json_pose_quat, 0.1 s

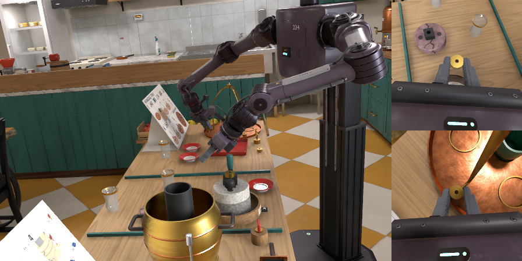R 268 -613 37, -45 -21 -87, -43 90 0, 25. L 592 153 192, 49 -51 -71, -72 -70 0, 22. Base. Camera 1009 1233 651, -33 -90 -30, -92 37 -10
{"right": {"position": [0.268, -0.613, 0.037], "rotation": [0.252, 0.212, -0.943, 0.056], "gripper": 0.025}, "left": {"position": [0.592, 0.153, 0.192], "rotation": [0.149, 0.852, -0.358, 0.351], "gripper": 0.022}, "base": [0.000, 0.000, 0.000]}

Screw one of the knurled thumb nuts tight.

{"right": {"position": [0.269, -0.613, 0.036], "rotation": [0.250, 0.206, -0.944, 0.058], "gripper": 0.038}, "left": {"position": [0.593, 0.153, 0.192], "gripper": 0.013}, "base": [0.000, 0.000, 0.001]}
